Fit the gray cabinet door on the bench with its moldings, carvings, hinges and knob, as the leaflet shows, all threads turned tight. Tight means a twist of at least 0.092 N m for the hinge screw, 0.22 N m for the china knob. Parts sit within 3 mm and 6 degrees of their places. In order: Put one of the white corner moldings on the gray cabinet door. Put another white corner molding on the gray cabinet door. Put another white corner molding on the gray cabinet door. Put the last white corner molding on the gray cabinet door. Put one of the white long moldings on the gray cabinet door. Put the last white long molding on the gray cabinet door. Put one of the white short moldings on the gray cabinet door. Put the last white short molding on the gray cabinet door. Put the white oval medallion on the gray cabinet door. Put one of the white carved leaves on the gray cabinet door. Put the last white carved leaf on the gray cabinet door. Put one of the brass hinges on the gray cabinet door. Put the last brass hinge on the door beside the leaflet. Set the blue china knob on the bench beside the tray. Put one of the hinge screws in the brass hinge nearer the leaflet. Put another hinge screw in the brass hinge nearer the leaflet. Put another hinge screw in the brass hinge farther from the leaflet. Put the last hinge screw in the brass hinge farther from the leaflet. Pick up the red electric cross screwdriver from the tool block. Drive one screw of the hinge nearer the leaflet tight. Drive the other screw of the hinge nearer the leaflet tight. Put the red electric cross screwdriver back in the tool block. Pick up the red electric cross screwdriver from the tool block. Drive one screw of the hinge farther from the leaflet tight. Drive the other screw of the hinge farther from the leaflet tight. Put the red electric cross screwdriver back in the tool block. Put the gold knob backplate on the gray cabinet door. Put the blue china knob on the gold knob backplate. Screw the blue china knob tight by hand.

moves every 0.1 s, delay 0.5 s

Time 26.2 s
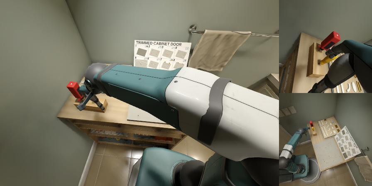C551 R446602321500600499420500561096t515488623i521606624m504606625e541530256

hold
R500499500
R500495500e500495500
R500489500e500488500
R500483500e500482500
R500479500e500479500
R500474500e501478499
R501473500e501478499
R501476500e501478499
R500478500e500478500
R500479500e500478500
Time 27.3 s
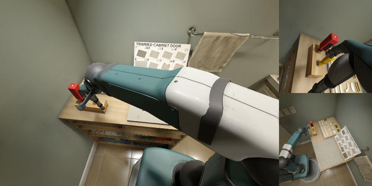C551 R446601321499600499420500561096t515488623i521606624m504606625e541529256

R500478500e500478500
R500478500e500478500
R500477500e500478500
R500477500e500478500
R500478500e500478500
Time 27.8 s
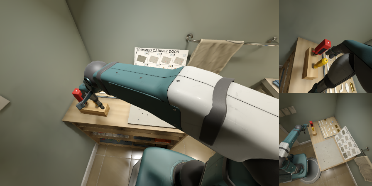C551 R446600321500600499420500561096t515488623i521606624m504606625e541529255

R500478500e500478500
R500479500e500478500
R500480500e500478500
R500478500e500478500
R500478500e500478500
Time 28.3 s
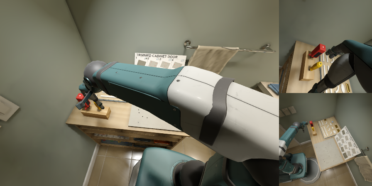C551 R446600321500600499420500561096t515488623i521606624m504606625e541530255

R500478500e500478500
R501479500e500478500
R501482500e500478500
R500487500e499481501
R500493500e499489501
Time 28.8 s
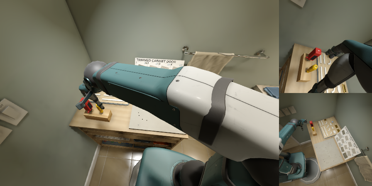C551 R446600321500600499420500561096t515488623i521606624m504606625e541530255

R500497500
hold
hold
hold
hold
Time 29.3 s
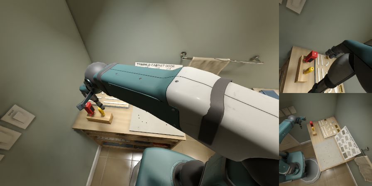C551 R446602322499600499420500561096t515488623i521606624m504606625e541530256

Ri499500500m500495500
Ri497500500m500471496
Ri495500500m501447477
Ri495500500m502448460
Rm502469455
Rm501489471
hold
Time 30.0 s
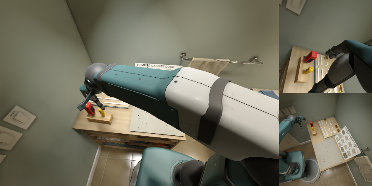C551 R446602322500600499420500561096t515488623i520606624m504597625e541530256

hold
hold
hold
R515501515500505500500t500503501i500494501
R530503530500510500500t500511501i500483498
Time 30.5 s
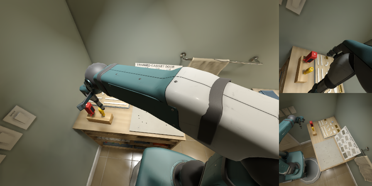C551 R446602322500600499420500561072t515488623i515605624m506544576e541530256

R539504538500512500500t500511501i500484497
R541504538500512500500t500512500i500485489
R542504537500512500500t500509496i501487485
R545504536500513500500t500511489i501489487
R548504535500513500500t500512483i501490493
R550503532501513500500t500511486i501491499
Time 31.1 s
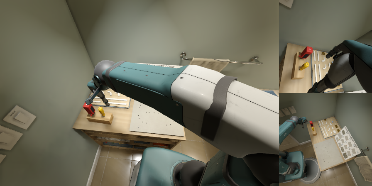C551 R454603329499600499426500567058t515495625i515592624m506544575e542530256

R551504529501513499500t501511492i501495500
R553504527500513499500t501510497i500495500
R554504525500513499500t501505499i500497500
R555504522501513499500
R556504519501513500500
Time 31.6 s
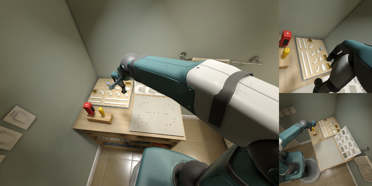C551 R475605347499600499444500583030t516513611i517573607m506544575e545530256

R558504517500514500500t500503500
R558504515500514499500
R559504512500513499500t500503500
R559504508500513499500t500501499i500497499m500500499
R560504505500514499500t500501500i500499500
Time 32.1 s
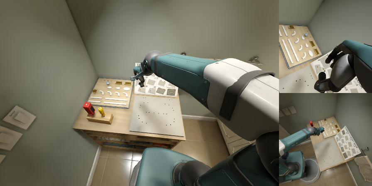C551 R504607360499600500466500594017t517523606i517567608m506543575e548530254

R560504502501514499500
R559504500501514499500i500501500m500500501
R559505496500514499500
R560505494500514499500
R560504491500514499500
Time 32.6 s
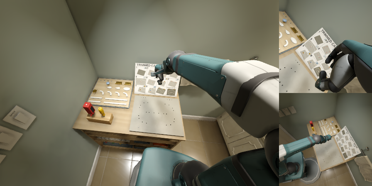C551 R530609364499600499488501599013t517527606i517566608m506543574e549530254

R559504488500514499500
R558505485500514499500
R557504482500514499500
R556504479500514499500
R555504475500514499500
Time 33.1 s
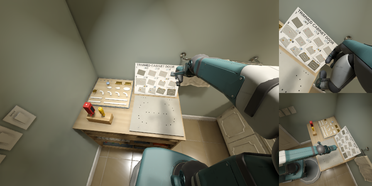C551 R558612363499600500513500599013t517527606i517567608m506543574e550530251

R553505473500514499500
R552505470500515500500
R551505467500515500500
R549504465500514499500
R546504463499514499500
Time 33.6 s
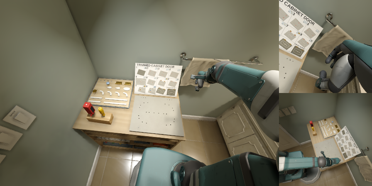C551 R588614353499600500539500592013t517527606i517567608m506543575e549530249

R545504460499515499500
R543505458500515499500
R541505456500515499500
R538505454499515500500
R535504452499515500500
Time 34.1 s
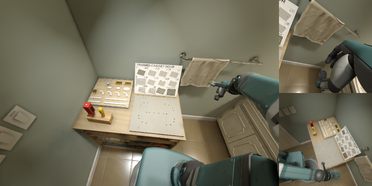C551 R610617339499600501560500580013t517527606i517567608m506543575e549530248

R532505449499515499500
R529505447500515499500
R526504446499515499500
R524504445499515499500
R521505444499516500500
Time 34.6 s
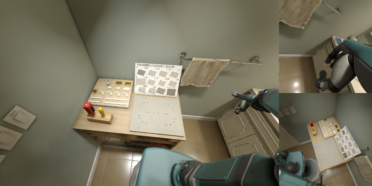C551 R630619318499600500579501562013t517527606i517567608m506543575e547530247

R518505443499516500500
R514505445499515499500
R510505447499514499500
R507504450499513500500
R505503456499511500500
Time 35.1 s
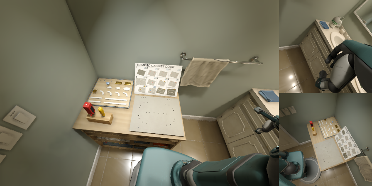C551 R643622293500600500592500538013t517527606i517567608m506543575e545530247

R503502471499507500500
hold
hold
hold
hold
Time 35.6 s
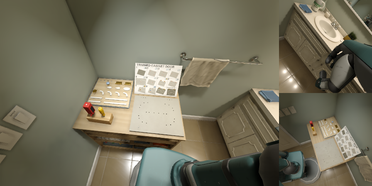C551 R648624267500600500599500514013t517527606i517567608m506543575e543530248

hold
B500500501
B500500506
B500500512
B499500519
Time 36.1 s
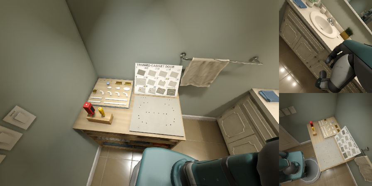C551 R648625262500600500600500510013t517527606i517567608m506543575e543530249

B499500526
B499500532
B499500538
R500500501 B498500543
B498500549
B498500554
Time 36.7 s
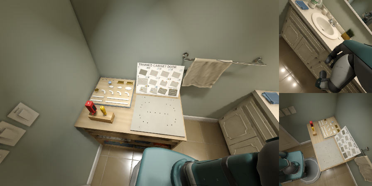C551 R648625262500600500600500510013t517527606i517567608m506543575e543530249

B498500559
B498500565
B498500569
B497500573
R500500501 B497500576
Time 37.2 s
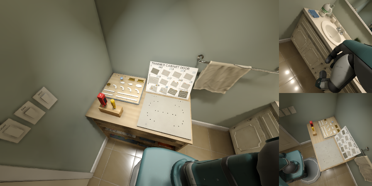C551 R648625262500600500600500510013t517527606i517567608m506543575e543530249

B497500579
B497500581
B497500584
B497500587
B497500588
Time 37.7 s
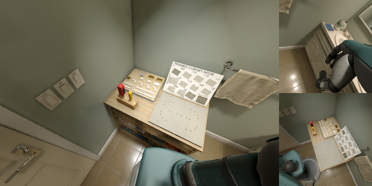C551 R648625262500600500600500510013t517527606i517567608m506543575e543530249

B497500589
B497500589
B497500588
B497500588
B497500587
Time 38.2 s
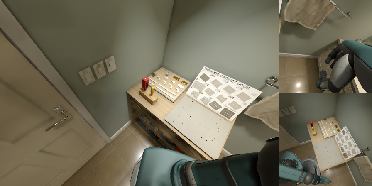C551 R648625263500600500600500510013t517527606i517567608m506543575e543530248

B497500585
B496500583
B497500581
B497500578
B497500574
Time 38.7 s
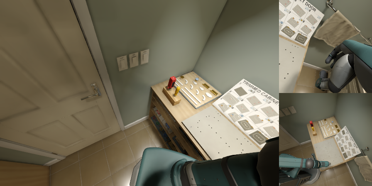C551 R648625263500600500600500510013t517527606i517567608m506543575e543530248

B497500570
B498500567
B498500561
B498500556
B498500551
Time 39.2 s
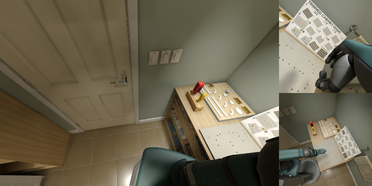C551 R648625263500600500600500510013t517527606i517567608m506543575e543530249

B498500546
R500500500 B498500540
B499500534
B499500527
B499500520
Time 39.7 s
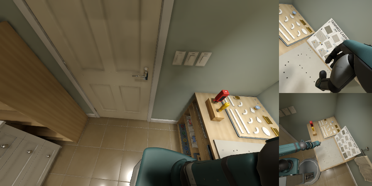C551 R648625262500600500600500510013t517527606i517567608m506543575e543530248

B499500514
R500500499 B500500508
B502500503
B508500500
B517500499
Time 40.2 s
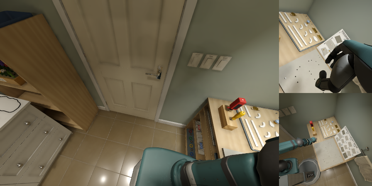C551 R648625262500600500600500510013t517527606i517567608m506543575e543530249

B527500499
B536500499
R501500501 B544500498
B552500498
B559500498
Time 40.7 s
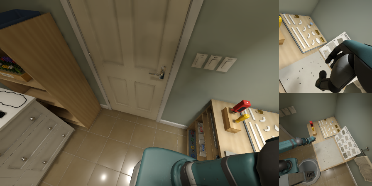C551 R648625262500600500600500510013t517527606i517567608m506543575e543530249

B564500499
B567500499
B570500500
B571500500
B572500500
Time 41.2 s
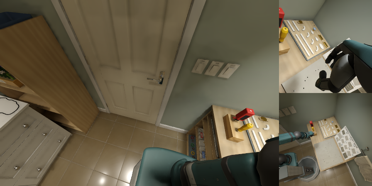C551 R649624262500600500600500510013t517527606i517567608m506543575e544530252

B571500500
B567500500
B562500499
B556500499
B550500500
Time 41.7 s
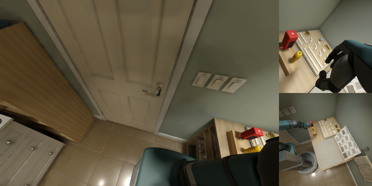C551 R648625262500600500600500510013t517527606i517567608m506543575e543530249

B543500500
B535500500
B526500500
B516500500
hold
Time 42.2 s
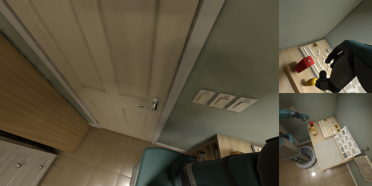C551 R648625262500600500600500510013t517527606i517567608m506543575e543530248

B500500497
B499500491
B500500482
B500500474
R500500500 B500500468
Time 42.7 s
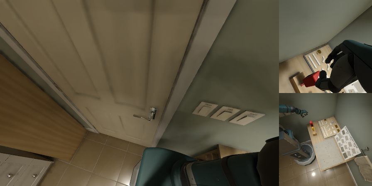C551 R648625262500600499600500510013t517527606i517567608m506543575e543530248

B500500462
R500500499 B500500455
B500500448
B500500442
B500500437
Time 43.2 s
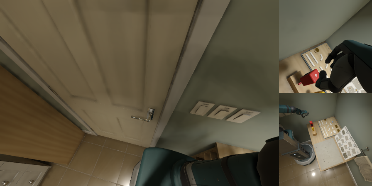C551 R648625262500600500600500510013t517527606i517567608m506543575e543530248

B500500432
B500500428
B500500424
B500500421
R500500499 B500500418
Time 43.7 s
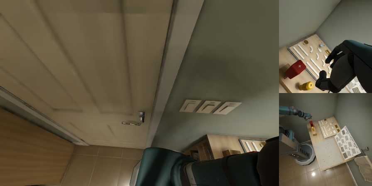C551 R648625262500600500600500510013t517527606i517567608m506543575e543530249

B500500415
B500500414
B500500412
B500500411
B501500412
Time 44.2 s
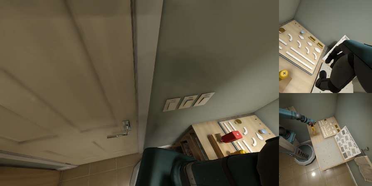C551 R648625262500600500600500510013t517527606i517567608m506543575e543530249

B501500413
B500500415
B500500417
B500500420
B500500423
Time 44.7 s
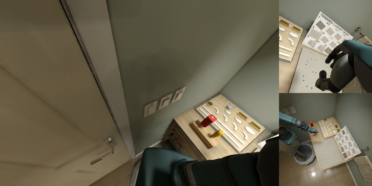C551 R648625262500600500600500509013t517527606i517567608m506543575e543530249

B500500426
B500500431
B500500436
R500500500 B500500441
B500500447
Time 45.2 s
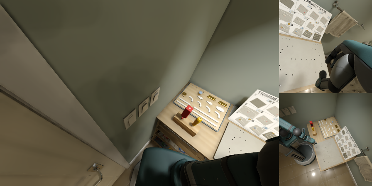C551 R648625262500600500600500509013t517527606i517567608m506543575e543530249

B500500453
R500500500 B500500460
B500500466
B500500473
R500500500 B500500480
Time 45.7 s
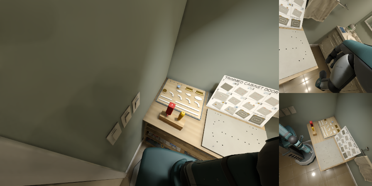C551 R648625262500600500600500509013t517527606i517567608m506543575e543530249

B500500487
R500500501 B500500494
hold
hold
hold
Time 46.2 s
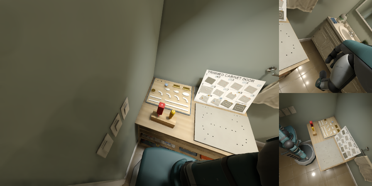C551 R648625262500600500600500510013t517527606i517567608m506543575e543530249

R497500509501498500500
R493501519501496500500
R490504530502494500500
R487508540504493499500
R485514547505492500500
R483518550505491500500
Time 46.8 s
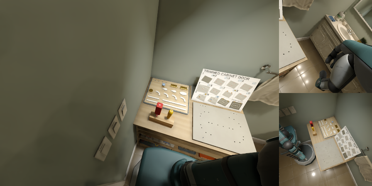C551 R648625262500600500600500510013t517527606i517567608m506543575e543530249

R483522551505491500500
R483524551506492501500
R483527551506493501500
R484528550506493501500
R484529550506493501500
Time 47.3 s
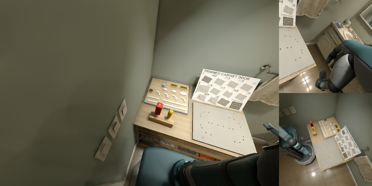C551 R643628278500600504598499520013t517527606i517567608m506543575e543530248

R483530550506493502500
R483531549506494502500
R483531548506494502500
R483531547506495502500
R483532547506495503500
